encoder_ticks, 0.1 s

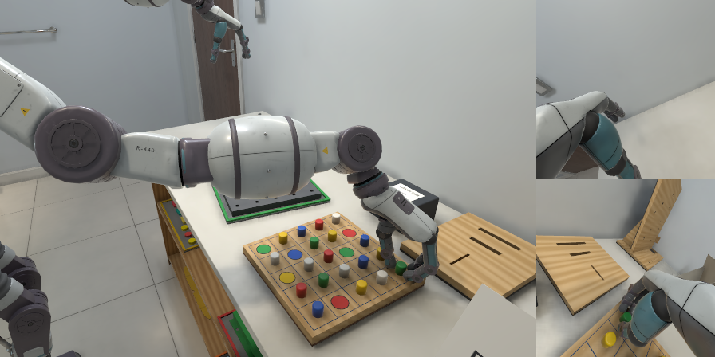R joints 47 38 4 45 -2 -66 58, 689 -842 46, 1 1 -100, 19 -98 -1, 18, tips 21 40 152, 34 78 154, 9 79 154. L joints 102 22 -95 77 59 -65 63, 878 -2 341, 0 0 -100, -100 0 0, 119, tips 22 14 152, 30 -130 154, 6 -130 154. Torso joints 548. Camera 174 -1078 512, 55 69 -47, 77 -64 -3
2578,2481,2097,2555,2021,1302,2704,18,21,40,152,34,78,154,9,79,154,3206,2297,965,2919,2717,1303,2767,119,22,14,152,30,-130,154,6,-130,154,548

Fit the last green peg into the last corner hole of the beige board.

2577,2480,2097,2556,2021,1301,2704,22,21,36,153,34,77,154,9,80,154,3207,2296,965,2918,2717,1303,2767,119,22,14,152,30,-130,154,6,-130,154,548
